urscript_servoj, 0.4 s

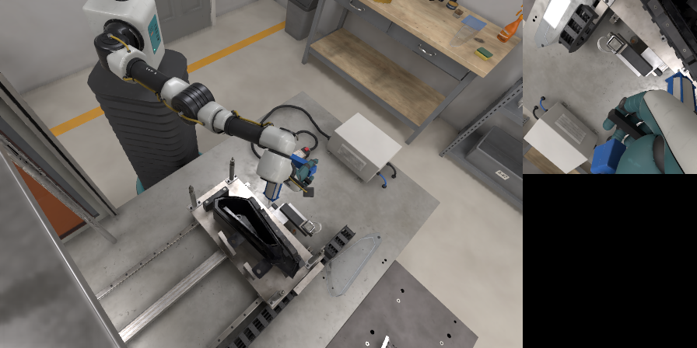R joints 86 29 23 40 -91 104, 684 -437 451, 64 73 -23, -3 -28 -96, 43, tips 14 15 125, 23 79 125, 4 69 125, -14 74 123, -28 86 110. Torso joints 465. Base. Camera 496 -915 1182, 4 51 -86, 99 12 11
servoj([1.4925, 0.5146, 0.3978, 0.6894, -1.5902, 1.8113])
rq_move(140)
set_thumb([0.014, 0.015, 0.125])
set_index([0.023, 0.079, 0.125])
set_middle([0.004, 0.069, 0.125])
set_ring([-0.014, 0.074, 0.123])
set_little([-0.028, 0.086, 0.110])
set_torso([0.465])
set_base([0.000, 0.000, 0.0000])

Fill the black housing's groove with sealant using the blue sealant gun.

servoj([1.3968, 0.6041, 0.6069, 0.8420, -1.7491, 1.9052])
rq_move(178)
set_thumb([0.016, 0.028, 0.124])
set_index([0.022, 0.074, 0.125])
set_middle([0.004, 0.062, 0.123])
set_ring([-0.014, 0.069, 0.123])
set_little([-0.027, 0.083, 0.110])
set_base([0.000, 0.000, 0.0002])
